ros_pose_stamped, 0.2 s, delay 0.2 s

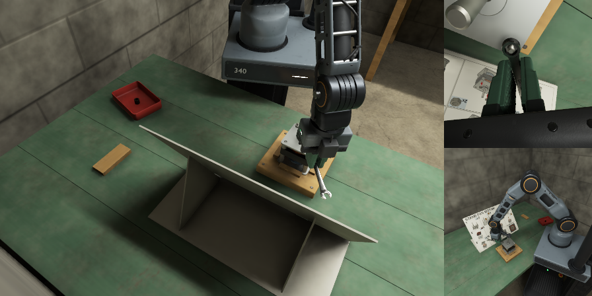R 473 157 915, 0 0 -100, -21 98 0, 10. Base. Camera 967 16 1465, -66 -10 -74, -16 99 1
pose: {position: {x: 0.4730, y: 0.1573, z: 0.9146}, orientation: {x: -0.107, y: 0.994, z: 0.001, w: 0.002}}
gripper: {position: 0.0102}
base: {forward: 0.0000, left: 0.0000, turn_left: 0.000}

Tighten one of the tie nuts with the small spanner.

pose: {position: {x: 0.4703, y: 0.1404, z: 0.9146}, orientation: {x: 0.183, y: 0.983, z: 0.001, w: 0.003}}
gripper: {position: 0.0000}
